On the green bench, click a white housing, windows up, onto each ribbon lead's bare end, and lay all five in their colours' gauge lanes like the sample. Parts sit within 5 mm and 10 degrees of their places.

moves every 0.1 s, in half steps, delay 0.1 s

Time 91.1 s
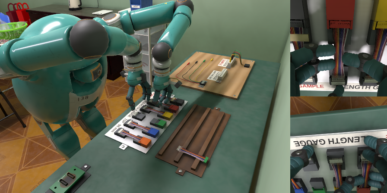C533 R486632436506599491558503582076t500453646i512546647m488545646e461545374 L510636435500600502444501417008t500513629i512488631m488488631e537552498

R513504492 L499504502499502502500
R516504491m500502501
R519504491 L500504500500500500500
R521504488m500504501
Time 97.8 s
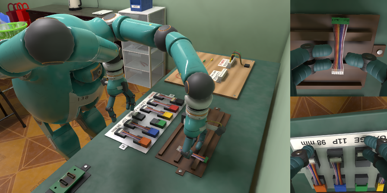C533 R469629414506599491558504582076t500453646i512546647m488546646e447539353 L529634365500600500444500417018t500518629i512483631m488483631e514566437

L502514501
L502516501
L500514500
L500510500
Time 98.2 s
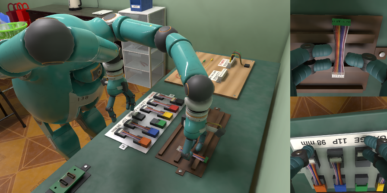C533 R469629414506599491558504582076t500453646i512546647m488546646e447539353 L530636365500600500444500417018t500518629i512483631m488483631e514567438

L500506500
hold
Lt500495500i500504500m500504500
Lt500494500m500505500
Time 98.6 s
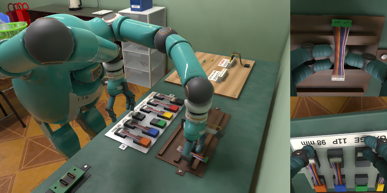C533 R469629414506599491558504582076t500453646i512546647m488546646e447539353 L530637365500600500444500417018t500518629i512483630m488483631e514568437

Lt500494500i500504500m500505500
Lt500496500i500504501m500505500
Lt500502500i500504501m500501500
Lt500500499i500501500m500502499
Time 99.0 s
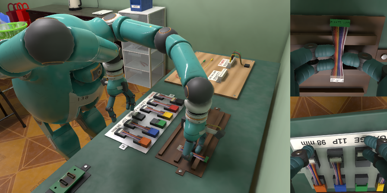C533 R469629414506599491558504582076t500453646i512546647m488546646e447539353 L530637365500600500444500417009t500513630i512487631m488487631e514568437

Lt500498497i500501499m500502498
hold
L500500500t500496498i500502499m500503499
L500494500t500497499
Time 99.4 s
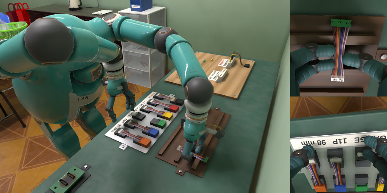C533 R469629414506599491558504582076t500453646i512546647m488546646e447539353 L530637365500600500444500417008t500513629i512488630m488488630e514568437

L498486503
L486478520500498500500
L471478541
L456484562
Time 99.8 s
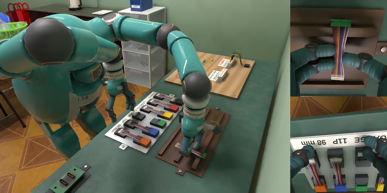C533 R469629413506599491558504582076t500453646i512546647m488546646e447539353 L527634368500600500444500417008t500513629i512488630m488488631e517565440

L447490575500498500500e548462568
L443496582
L440500582
L440502582502498501500
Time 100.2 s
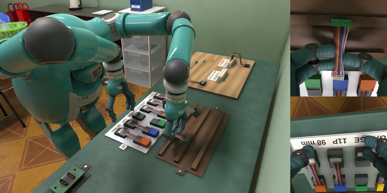C533 R469629414506599491558504582076t500453646i512546647m488546646e447538353 L516632384501600499445500416008t500513629i512488630m488488631e527558455

L441500581
L441504581502498501500
L443508578e512484538
L455510564
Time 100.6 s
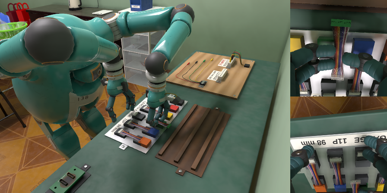C533 R469629414506599491558504582076t500453646i512546647m488546646e447539353 L503633402501600499447500415008t500513629i512488630m488488631e532554466

L467508548
L482506526
hold
hold
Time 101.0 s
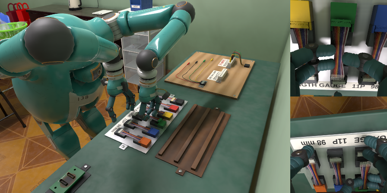C533 R469629414506599491558504582076t500453646i512546647m488546646e447538353 L496634411501600500447500415008t500513629i512488630m488488631e533552471

L498500499502500501500
hold
hold
R500504497 L494502501504498498500m500504498
